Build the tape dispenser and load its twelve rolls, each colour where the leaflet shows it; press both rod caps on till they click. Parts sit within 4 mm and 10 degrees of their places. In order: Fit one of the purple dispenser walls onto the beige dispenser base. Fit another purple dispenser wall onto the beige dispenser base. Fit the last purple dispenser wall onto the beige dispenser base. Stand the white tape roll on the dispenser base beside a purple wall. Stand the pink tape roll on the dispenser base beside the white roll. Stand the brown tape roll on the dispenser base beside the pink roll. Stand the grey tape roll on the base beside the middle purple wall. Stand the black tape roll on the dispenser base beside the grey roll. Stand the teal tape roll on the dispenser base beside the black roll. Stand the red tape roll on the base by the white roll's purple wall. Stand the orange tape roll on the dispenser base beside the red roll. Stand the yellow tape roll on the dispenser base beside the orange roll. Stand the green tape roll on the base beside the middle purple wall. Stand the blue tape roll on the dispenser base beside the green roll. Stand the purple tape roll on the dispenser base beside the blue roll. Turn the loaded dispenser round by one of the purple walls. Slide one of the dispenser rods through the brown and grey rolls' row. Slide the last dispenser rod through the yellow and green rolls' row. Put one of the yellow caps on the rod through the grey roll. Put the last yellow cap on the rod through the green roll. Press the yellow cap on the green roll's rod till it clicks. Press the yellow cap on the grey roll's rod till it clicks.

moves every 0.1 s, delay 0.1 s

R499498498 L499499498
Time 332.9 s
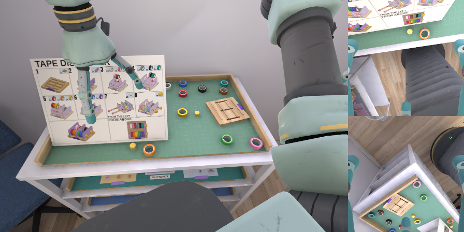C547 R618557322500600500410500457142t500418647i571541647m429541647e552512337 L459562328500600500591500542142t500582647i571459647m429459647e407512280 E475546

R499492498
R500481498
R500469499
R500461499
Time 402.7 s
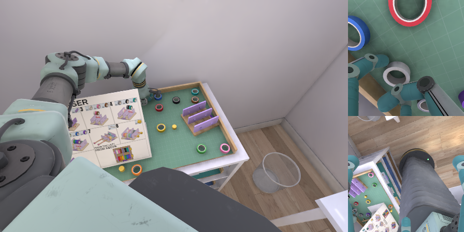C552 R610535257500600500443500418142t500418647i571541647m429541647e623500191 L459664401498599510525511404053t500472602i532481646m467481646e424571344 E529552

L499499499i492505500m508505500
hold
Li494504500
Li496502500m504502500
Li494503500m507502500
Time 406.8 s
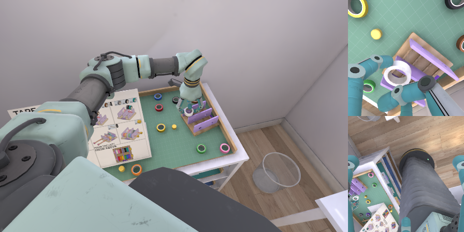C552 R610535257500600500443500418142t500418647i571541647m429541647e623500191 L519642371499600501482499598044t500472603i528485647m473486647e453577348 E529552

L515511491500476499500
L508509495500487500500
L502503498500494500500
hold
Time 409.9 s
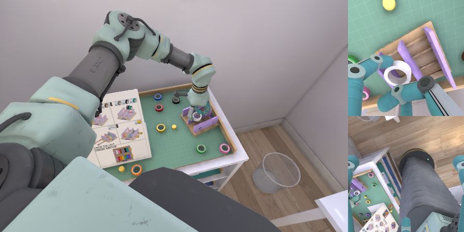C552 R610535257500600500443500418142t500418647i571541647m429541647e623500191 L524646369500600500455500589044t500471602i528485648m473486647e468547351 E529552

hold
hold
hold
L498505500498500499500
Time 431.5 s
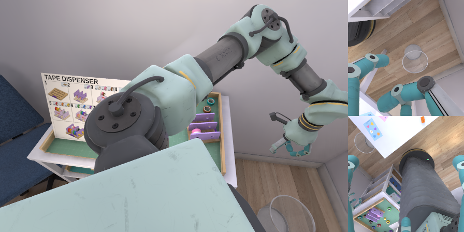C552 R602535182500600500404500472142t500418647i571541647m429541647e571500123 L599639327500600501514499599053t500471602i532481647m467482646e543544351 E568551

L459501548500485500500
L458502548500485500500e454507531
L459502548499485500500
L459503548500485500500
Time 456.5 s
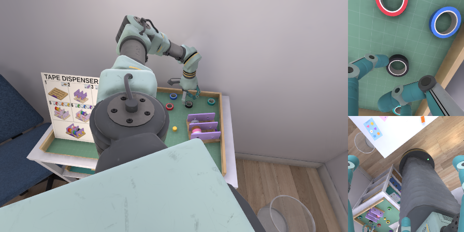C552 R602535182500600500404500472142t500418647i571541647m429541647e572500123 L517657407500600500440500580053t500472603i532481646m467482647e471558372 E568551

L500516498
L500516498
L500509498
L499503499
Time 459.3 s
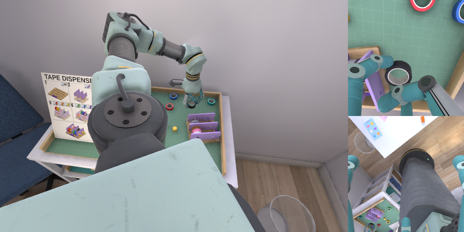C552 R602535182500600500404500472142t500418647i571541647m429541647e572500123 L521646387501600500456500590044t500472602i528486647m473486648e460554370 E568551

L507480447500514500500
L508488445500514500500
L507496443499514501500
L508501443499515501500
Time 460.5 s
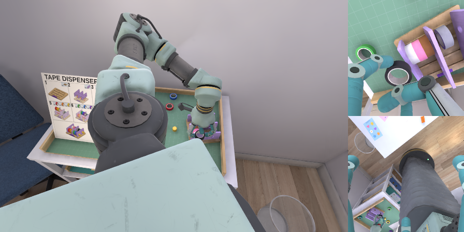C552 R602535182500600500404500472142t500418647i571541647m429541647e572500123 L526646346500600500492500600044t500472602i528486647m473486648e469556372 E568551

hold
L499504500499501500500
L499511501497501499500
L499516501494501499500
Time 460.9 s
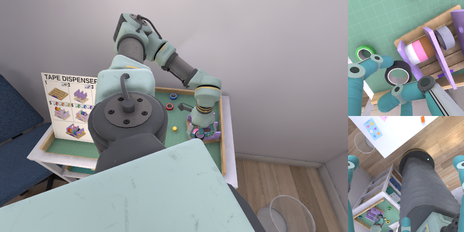C552 R602535182500600500404500472142t500418647i571541647m429541647e572500123 L526648346500600498493502600044t500472602i528486647m473486648e469557372 E568551

L499517500493500499500
L499516502493500500500
L499514503494500500500
L499510506496500499500
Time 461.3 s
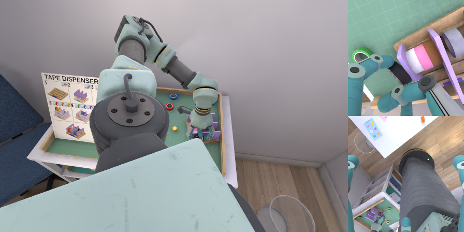C552 R602535182500600500404500472142t500418647i571541647m429541647e572500123 L526654347501599489493511599044t500472602i527486647m473486648e469558372 E568551

L499506506497500499500
L499502505
L499499501
L499497495502500500500
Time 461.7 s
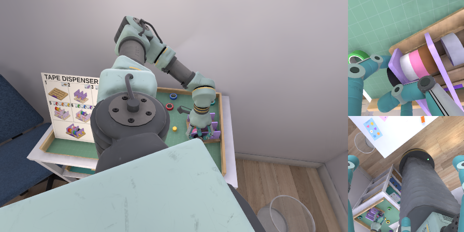C552 R602535182500600500404500472142t500418647i571541647m429541647e572500123 L526656348501599486493514599044t500472602i527486647m473486648e469559372 E568551

L500493489504500500500
L500481489506500501500
L500469495506500500500
L499464507506500500500
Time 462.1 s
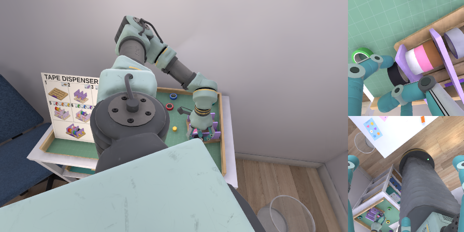C552 R602535182500600500404500472142t500418647i571541647m429541647e572500123 L526649346501600494493507600044t500472602i527486647m473486648e468557372 E568551

L498467519505500500500
L496478533504500501500
L496489545503500501500
L495497551502500501500
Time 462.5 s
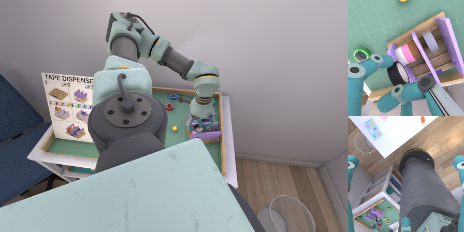C552 R602535182500600500404500472142t500418647i571541647m429541647e572500123 L526642357500600498493502600044t500472602i527486647m473486648e462555371 E568551

L496500550502500500500
L496507538
L497514524502500500500
L498512511
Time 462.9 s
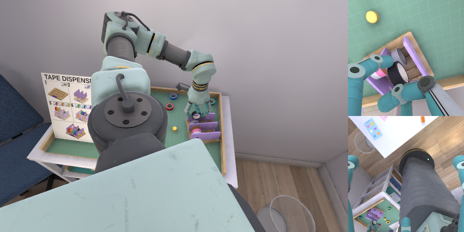C552 R602535182500600500404500472142t500418647i571541647m429541647e572500123 L524645372500600500493500600044t500472602i527486647m473486648e461555370 E568551

hold
hold
hold
hold
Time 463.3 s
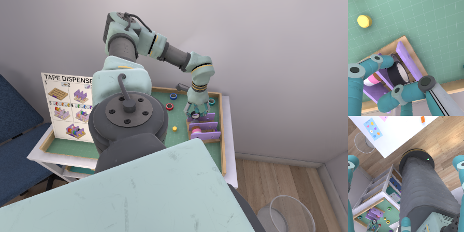C552 R602535182500600500404500472142t500418647i571541647m429541647e572500123 L524646373500600500493500600044t500472602i527486647m473486648e461555371 E568551

L498499500508499500500
L498500501514499501500
L499502501513499501500
L500506500
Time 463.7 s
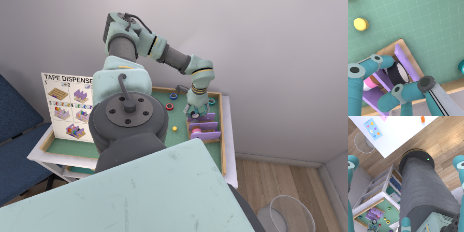C552 R602535182500600500404500472142t500418647i571541647m429541647e572500123 L524647374499599513492487599044t500472602i527486647m473486648e462555371 E568551

L499512500499500500500
L499516500495500499500
L499518501494500499500
L500517500494500499500
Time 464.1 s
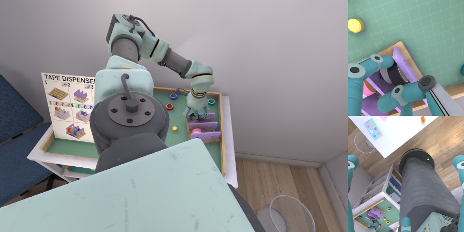C552 R602535182500600500404500472142t500418647i571541647m429541647e572500123 L524652374499600509492491599044t500472602i527486647m473486648e464557371 E568551

L500514497
L500509494
L500504491e508499502
L500501489e506499501
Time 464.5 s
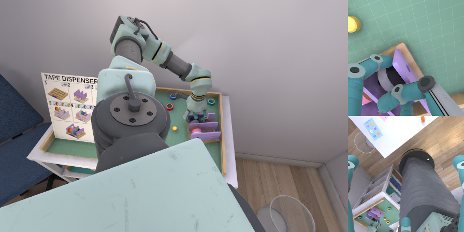C552 R602535182500600500404500472142t500418647i571541647m429541647e572500123 L524657373499600506492494599044t500472602i527486647m473486648e466558372 E568551

L500499490
L499500492
hold
L500499498
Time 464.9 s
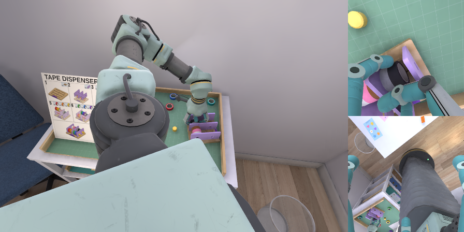C552 R602535182500600500404500472142t500418647i571541647m429541647e572500123 L524658370500600506492494599044t500472602i527486647m473486648e467558372 E568551

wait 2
Li503498500m497498500
Lt500500501
hold
Li503498500m497498500
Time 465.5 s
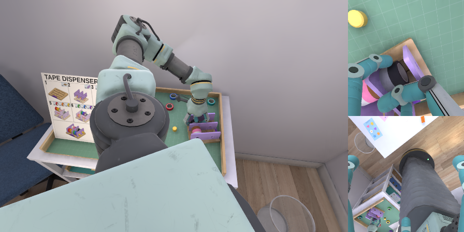C552 R602535182500600500404500472142t500418647i571541647m429541647e572500123 L524658370500600506492494599047t500472602i530485647m470484648e467558372 E568551

Li503497500m498498499
Lt500500499m498498499
hold
hold
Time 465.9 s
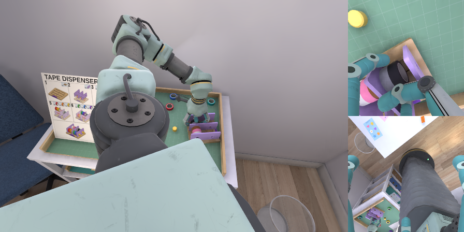C552 R602535182500600500404500472142t500418647i571541647m429541647e572500123 L524658370500600506492494599052t500472602i533482647m468482647e467558372 E568551

Lt500500501
Lt500500501m500499500
hold
hold
Lt500500499
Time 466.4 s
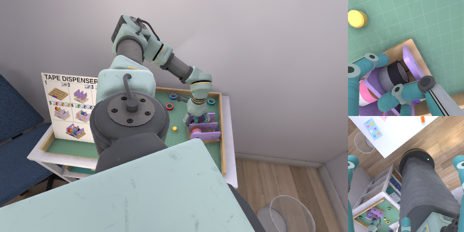C552 R602535182500600500404500472142t500418647i571541647m429541647e572500123 L524658370500600506492494599053t500472603i533482647m468481647e467558372 E568551

L499497499
L499486499
L500474500500499500500t500500501
L506467509500495500500
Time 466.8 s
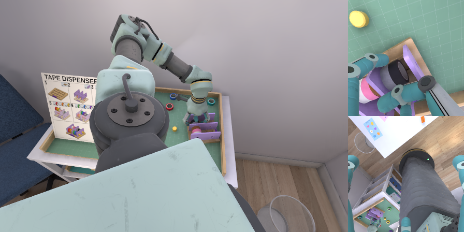C552 R602535182500600500404500472142t500418647i571541647m429541647e572500123 L524653370500600506491494599053t500472602i533482647m468481647e465557371 E568551

L512467520499489499500
L519472533499481499500
L525479542498476499500t500500499
L528488546498473499500
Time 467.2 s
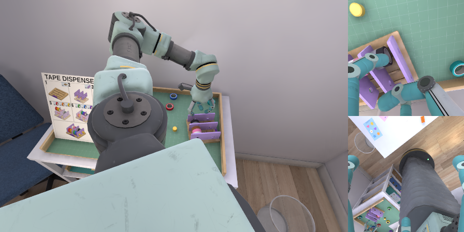C552 R602535182500600500404500472142t500418647i571541647m429541647e572500123 L531643381500600504471496596053t500472603i533482647m468481647e467555372 E568551

L529497548498472499500
L527509546499472499500
L526518544499473499500e548509501
L523523542499474499500t500500501e552516499
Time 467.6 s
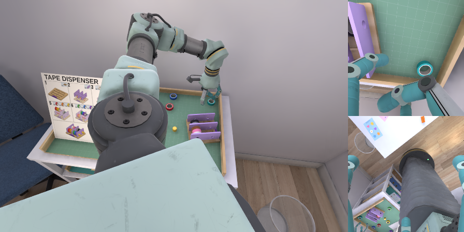C552 R602535182500600500404500472142t500418647i571541647m429541647e572500122 L541646398500600501439499579053t500472602i533482647m468481647e482557373 E568551

L522523539499476499500
L515524527500483500500t500500499
L508522516501490500500
L502514506
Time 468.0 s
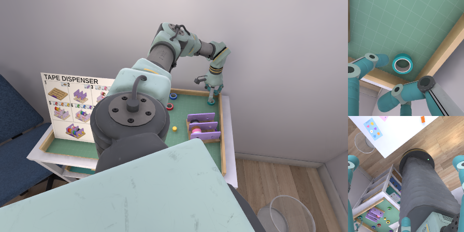C552 R602535182500600500404500472142t500418647i571541647m429541647e571500122 L548655409499600500422500563053t500472601i533482647m468481647e497564371 E568551

Lt500500501
hold
L499498499
hold
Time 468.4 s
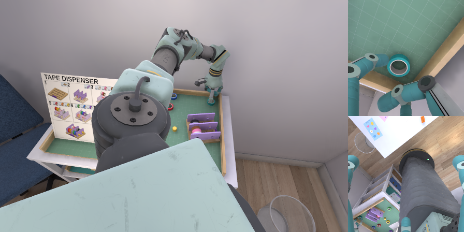C552 R602535182500600500404500472142t500418647i571541647m429541647e572500122 L548657410500600500421500562053t500472602i533482647m468481647e499566371 E568551

L500500499
L499506500
L499512500500499499500
L499516500
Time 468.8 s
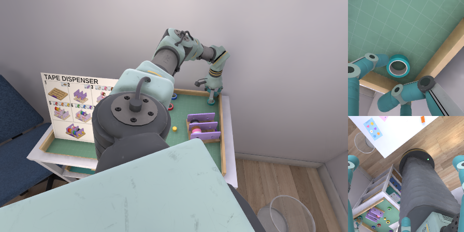C552 R602535182500600500404500472142t500418647i571541647m429541647e571500122 L548659411500600500421500562053t500472602i533482647m468481647e499567370 E568551

L499515499
L499509499500500500500
hold
L500499498
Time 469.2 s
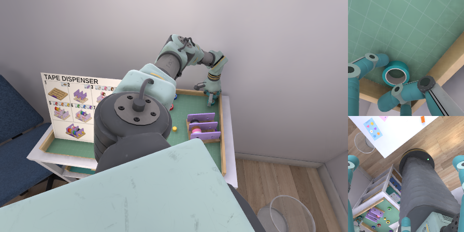C552 R602535182500600500404500472142t500418647i571541647m429541647e572500122 L548664411500600500421500561053t500472603i533482647m468481647e501571369 E568551

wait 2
Li492504500m508505500
hold
Li492504499
Li491504498
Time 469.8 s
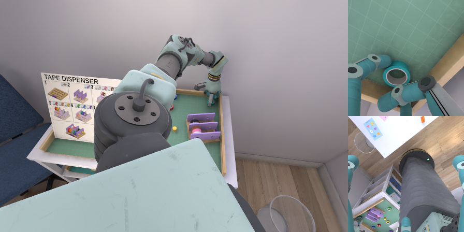C552 R602535182500600500404500472142t500418647i571541647m429541647e572500122 L548664411500600500421500561045t500472603i528484647m473485647e501571369 E568551

Li489505497m505502499
Li488505497m508502498
Li488504496m511501497
Li488501496m514501495
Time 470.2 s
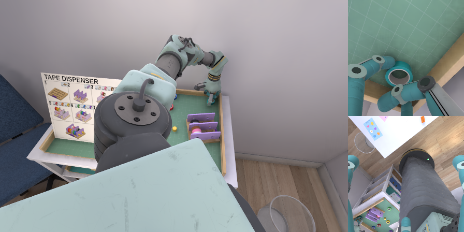C552 R602535182500600500404500472142t500418647i571541647m429541647e572500122 L548664411500600500421500561042t500472602i525488647m472486647e501571369 E568551

Li488499496m517501494
L499498499i488497496m519501493
hold
hold
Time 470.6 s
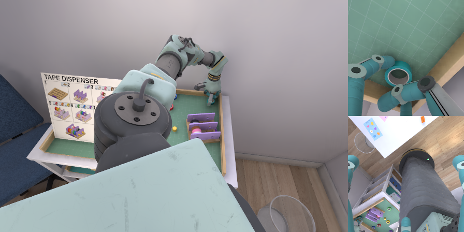C552 R602535182500600500404500472142t500418647i571541647m429541647e572500122 L548664411500600500421500561042t500472603i527485647m475485646e501571369 E568551

L499484497500501500500t500500499i498502500m500500501
L497471493500502500500m499500501
L492464480500508500500i497503499
L487467464500513500500t500500501i497501499m502500500
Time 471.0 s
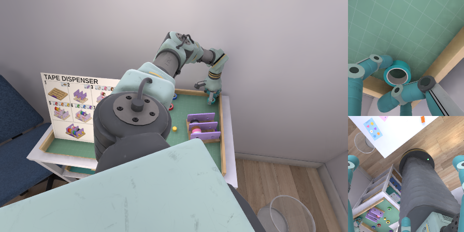C552 R602535182500600500404500472142t500418647i571541647m429541647e571500122 L547658409500600500422500563044t500472602i528486647m473485647e495565371 E568551

L484470452500518500500
L483471448500519500500i498500500
L482472446499521500500
L482473445499521500500
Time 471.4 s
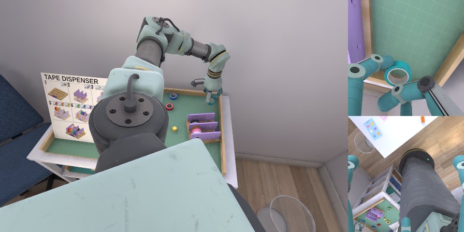C552 R602535182500600500404500472142t500418647i571541647m429541647e572500122 L542647393501600501438500578044t500472603i528486647m473485647e479557373 E568551

L481480444499521500500
L481488443500521500500
L480496441500521501500
L481501441499520501500
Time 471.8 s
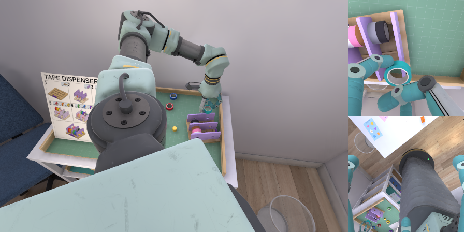C552 R602535182500600500404500472142t500418647i571541647m429541647e572500123 L535641372501600501461500592044t500472603i528486647m473485647e469555372 E568551

L481504442499520501500
L481505446499519500500
L485508457499515500500
L490512471499510500500e508501502
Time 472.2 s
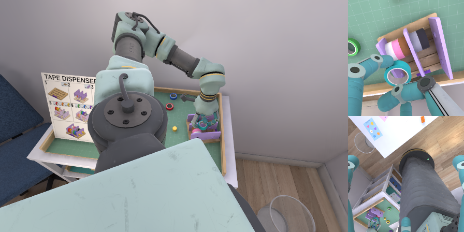C552 R602535182500600500404500472142t500418647i571541647m429541647e572500123 L528642352500600500486500599044t500472603i528486647m473485647e467556372 E568551

L495510485e509502501
Le505500501
hold
hold
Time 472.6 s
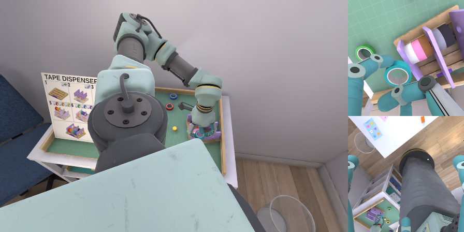C552 R602535182500600500404500472142t500418647i571541647m429541647e572500123 L526646346500600500492500600044t500472603i528486647m473485647e469556372 E568551

hold
hold
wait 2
L500499500
hold
